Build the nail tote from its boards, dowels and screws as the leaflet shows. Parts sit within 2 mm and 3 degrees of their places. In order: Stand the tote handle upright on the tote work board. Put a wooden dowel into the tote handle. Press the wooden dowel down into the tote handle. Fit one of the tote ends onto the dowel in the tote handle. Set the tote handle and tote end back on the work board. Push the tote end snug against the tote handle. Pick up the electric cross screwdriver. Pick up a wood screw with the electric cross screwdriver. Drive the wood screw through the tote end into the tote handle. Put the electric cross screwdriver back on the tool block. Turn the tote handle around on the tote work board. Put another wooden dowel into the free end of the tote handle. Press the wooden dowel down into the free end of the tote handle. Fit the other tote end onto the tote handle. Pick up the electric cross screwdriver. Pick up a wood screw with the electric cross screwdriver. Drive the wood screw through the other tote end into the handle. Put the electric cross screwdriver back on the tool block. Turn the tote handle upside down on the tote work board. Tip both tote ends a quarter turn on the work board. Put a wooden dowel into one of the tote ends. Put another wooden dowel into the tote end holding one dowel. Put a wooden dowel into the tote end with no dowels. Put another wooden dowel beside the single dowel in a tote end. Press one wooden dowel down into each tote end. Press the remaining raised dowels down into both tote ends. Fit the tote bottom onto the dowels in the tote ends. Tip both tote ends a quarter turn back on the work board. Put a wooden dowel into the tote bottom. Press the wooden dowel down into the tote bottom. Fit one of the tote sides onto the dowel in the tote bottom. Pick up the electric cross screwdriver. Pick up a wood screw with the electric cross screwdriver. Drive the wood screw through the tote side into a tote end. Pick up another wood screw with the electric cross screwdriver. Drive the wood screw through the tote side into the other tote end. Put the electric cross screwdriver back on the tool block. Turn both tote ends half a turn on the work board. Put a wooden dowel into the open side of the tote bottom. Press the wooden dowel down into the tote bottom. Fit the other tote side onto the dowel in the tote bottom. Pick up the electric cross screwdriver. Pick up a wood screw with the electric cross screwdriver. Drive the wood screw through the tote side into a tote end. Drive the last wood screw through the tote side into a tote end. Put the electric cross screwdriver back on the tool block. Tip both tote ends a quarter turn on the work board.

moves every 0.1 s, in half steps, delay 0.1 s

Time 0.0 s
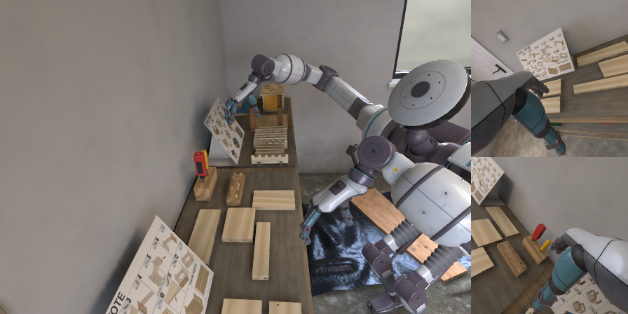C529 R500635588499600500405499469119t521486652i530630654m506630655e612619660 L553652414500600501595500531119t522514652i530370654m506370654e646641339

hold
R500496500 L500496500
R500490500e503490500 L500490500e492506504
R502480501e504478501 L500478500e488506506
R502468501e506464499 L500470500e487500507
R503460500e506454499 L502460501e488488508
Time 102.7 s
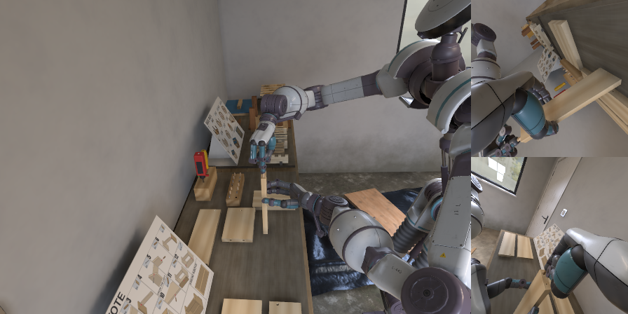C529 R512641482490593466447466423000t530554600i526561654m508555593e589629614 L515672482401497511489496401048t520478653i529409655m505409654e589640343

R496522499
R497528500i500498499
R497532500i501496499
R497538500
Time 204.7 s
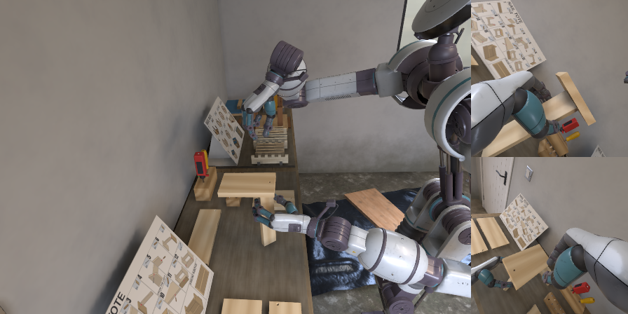C529 R512606481500600500407500463007t522538653i524578655m508554593e559612587 L514666463453495588588502547048t523477653i531408654m506408654e668698393

L503510497502500501500
L503510497502500501500
hold
hold
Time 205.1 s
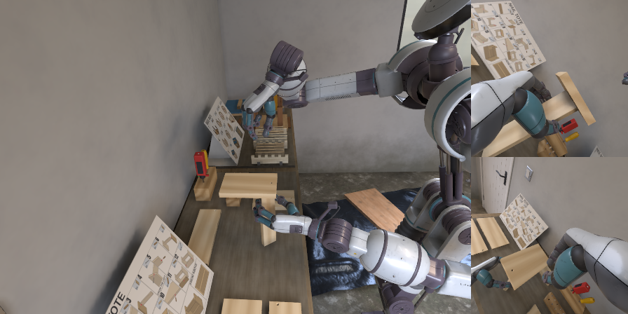C529 R512606481500600500407500463007t522538653i524578655m508554593e559612587 L515666463453493588588502547048t523477653i530408654m507408655e668697392

hold
hold
hold
hold
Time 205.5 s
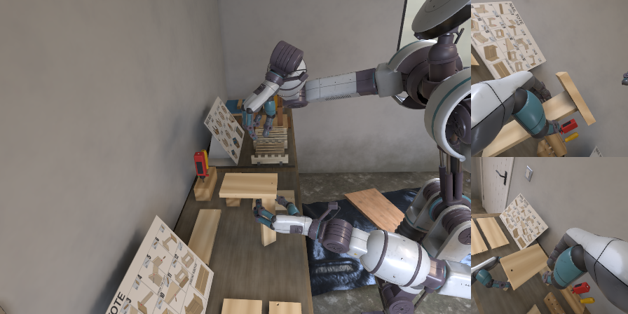C529 R512606481500600500407500463007t522538653i524578655m508554593e559612587 L515666462453493588588502547048t523477653i530408654m507408655e668697392

hold
hold
hold
hold
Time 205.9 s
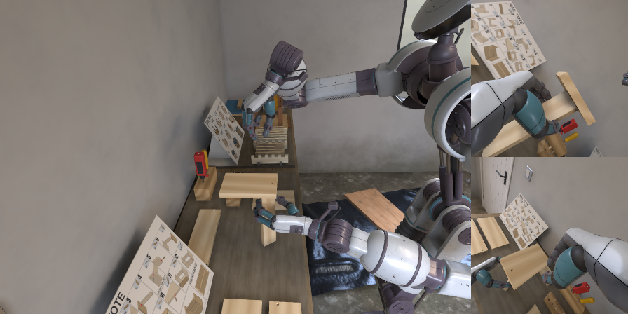C529 R512606481500600500407500463007t522538653i524578655m508554593e559612587 L515666462453493588588502547048t523477653i530408654m507408655e668697392

hold
hold
hold
hold
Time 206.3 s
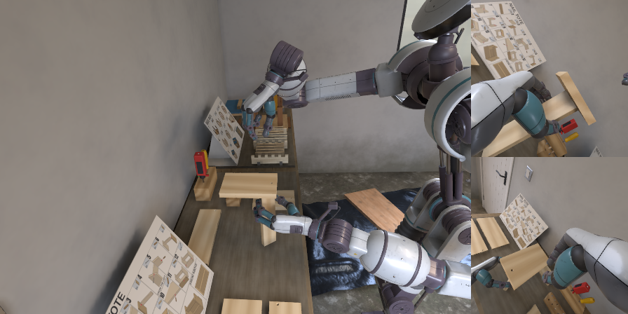C529 R512606481500600500407500463007t522538653i524578655m508554593e559612587 L515666462453493588588502547048t523477653i530408654m507408655e668697392

hold
hold
R499512492500496500500
R498526480500492500500
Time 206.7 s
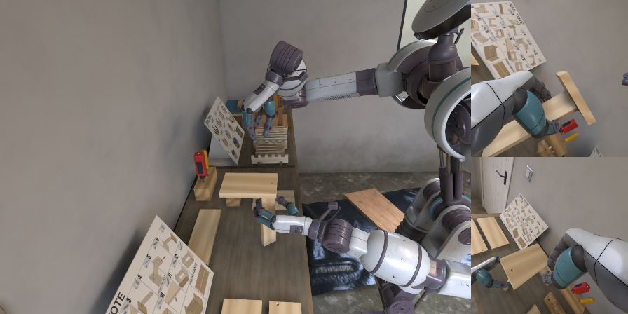C529 R512606481500600500407500463007t522538653i524578655m508554593e559612587 L515666462453493588588502547048t523477653i530408654m507408655e668697392

R498546465500484500500
R496560453500478500500
R498574445500474500500
R497578443498474499500
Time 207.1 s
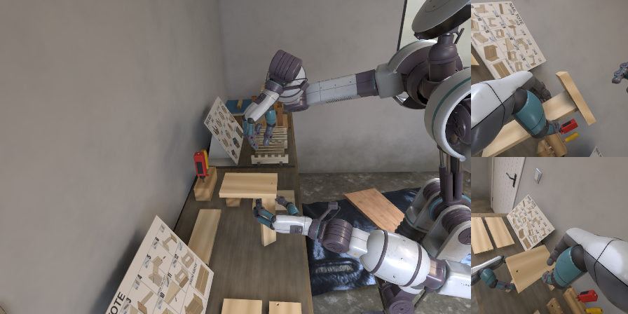C529 R512614475500600501411500454007t522538653i524578655m508554593e559617584 L515666462453493588588502547048t523477653i530408654m507408655e668697392

R499576448498476499500
R498570458498478499500
R499558473499486502500
R498548486497492500500
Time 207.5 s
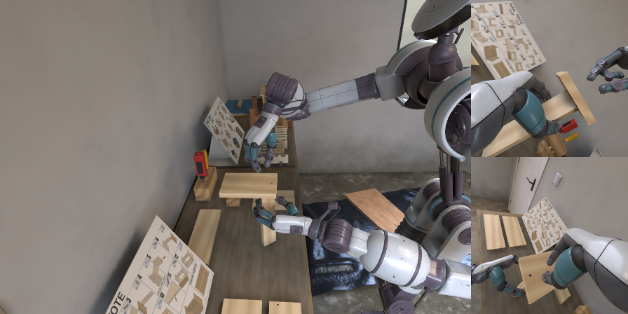C529 R512629464500600501420501440007t522538653i524578655m508554593e560625579 L515666462453493588588502547048t523477653i530408654m507408655e668697392

R499530494
R498522499
Lt497459487
hold
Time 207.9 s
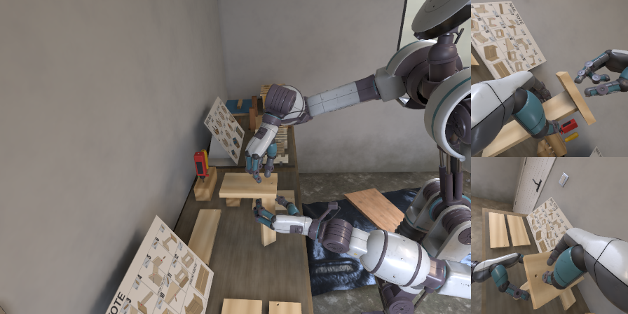C529 R512636463500600500423500437007t522538653i524578655m508554593e562630579 L515666462453493588588502547048t523477653i530408654m507408655e668697392

R500500500
hold
hold
L500510500499500502500
